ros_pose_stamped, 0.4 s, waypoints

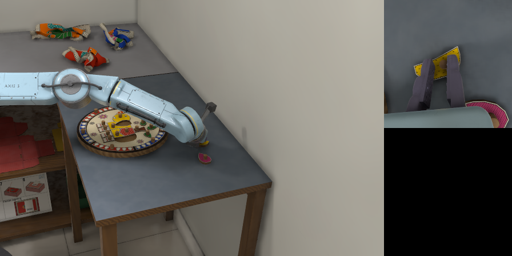R 831 -172 29, 54 52 -66, 68 -73 -1, 18. Base. Camera 292 -1278 831, 35 77 -53, 92 -38 6
pose: {position: {x: 0.8312, y: -0.1722, z: 0.0295}, orientation: {x: -0.849, y: -0.334, z: -0.380, w: 0.155}}
gripper: {position: 0.0183}
base: {forward: 0.0000, left: 0.0000, turn_left: 0.000}

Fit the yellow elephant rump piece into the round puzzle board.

pose: {position: {x: 0.8314, y: -0.1723, z: 0.0262}, orientation: {x: -0.848, y: -0.334, z: -0.381, w: 0.155}}
